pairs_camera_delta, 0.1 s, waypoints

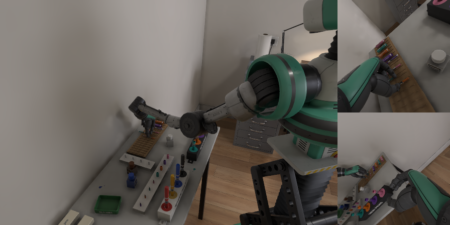R 282 2 1369, -71 59 -38, -51 -7 86, 26, tips 15 27 124, 24 67 125, 6 68 125, -10 40 67, -21 39 60. L -99 106 1343, -5 90 43, -38 38 -84, 7, tips 15 -31 125, 15 -62 126, 7 -44 74, -10 -40 66, -21 -39 60. Base. Camera 840, 0 -84 -54

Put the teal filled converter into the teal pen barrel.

R: position x=+0 y=+0 z=+0 rotation rx=+0.6 ry=+0.1 rz=+0.0 grip=+1 thumb thumb_x=+0 thumb_y=+0 thumb_z=+0 index index_x=+0 index_y=+0 index_z=+0 ring ring_x=+0 ring_y=+0 ring_z=+0 little little_x=+0 little_y=-1 little_z=-1 | L: position x=+2 y=-11 z=-8 grip=-1 thumb thumb_x=+0 thumb_y=-1 thumb_z=+0 index index_x=+0 index_y=+0 index_z=+0 middle middle_x=+0 middle_y=+0 middle_z=+0 ring ring_x=+0 ring_y=+0 ring_z=+0 little little_x=+0 little_y=+0 little_z=+0 | base forward=+0 left=+0 turn_left=+0.0
